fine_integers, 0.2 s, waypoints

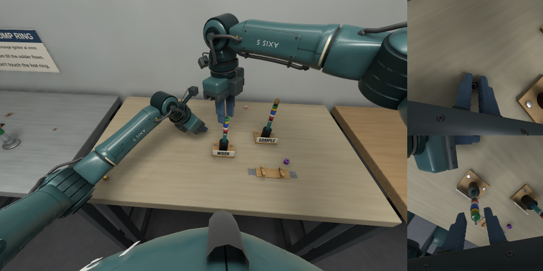R 512 -19 151, -9 -13 -99, 80 -59 0, 30. L 602 56 17, 43 -46 -78, -74 -67 0, 12. Base. Head 5 45. Camera 110 7 474, 70 6 -71, 9 -100 0
51214,-1949,15134,27315,13777,-2129,2976,60174,5635,1702,24991,-11061,8897,1168,0,0,0,907,7910

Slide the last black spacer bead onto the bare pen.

51295,-1851,17436,27370,13804,-1959,2976,60065,5725,2103,24991,-11060,8893,797,-9,-5,0,916,7909
